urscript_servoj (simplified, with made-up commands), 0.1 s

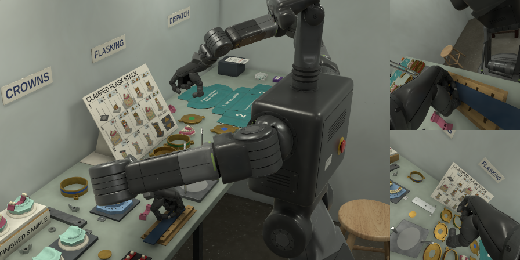R joints 127 53 -118 121 -105 66 -110, 454 -209 301, 0 0 -100, 100 0 0, 28, tips 16 17 107, 16 77 108, 6 43 74, -10 40 66, -21 39 60. L joints 75 33 -107 91 121 -53 -85, 354 61 15, -3 -5 -100, 56 83 -5, 0, tips 18 -35 106, 19 -55 108, 6 -43 70, -10 -41 63, -22 -39 57. Torso joints 381. Base. Camera -383 1159 944, 46 -78 -43, -86 -51 0
right: servoj([2.2226, 0.9317, -2.0623, 2.1041, -1.8311, 1.1545, -1.9139])
right: rq_move(181)
right: set_thumb([0.016, 0.017, 0.107])
right: set_index([0.016, 0.077, 0.108])
right: set_middle([0.006, 0.043, 0.074])
right: set_ring([-0.010, 0.040, 0.066])
right: set_little([-0.021, 0.039, 0.060])
left: servoj([1.3118, 0.5691, -1.8625, 1.5797, 2.1042, -0.9288, -1.4816])
left: rq_move(255)
left: set_thumb([0.018, -0.035, 0.106])
left: set_index([0.019, -0.055, 0.108])
left: set_middle([0.006, -0.043, 0.070])
left: set_ring([-0.010, -0.041, 0.063])
left: set_little([-0.022, -0.039, 0.057])
set_torso([0.381])
set_base([0.000, 0.000, 0.0000])

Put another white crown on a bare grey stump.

right: set_middle([0.006, 0.044, 0.074])
right: set_ring([-0.010, 0.041, 0.065])
left: servoj([1.3170, 0.5728, -1.8604, 1.5874, 2.1037, -0.9304, -1.4758])
left: set_thumb([0.018, -0.036, 0.105])
left: set_index([0.019, -0.053, 0.107])
left: set_middle([0.006, -0.043, 0.071])
left: set_ring([-0.010, -0.041, 0.064])
left: set_little([-0.021, -0.039, 0.058])
set_base([0.000, 0.000, 0.0001])
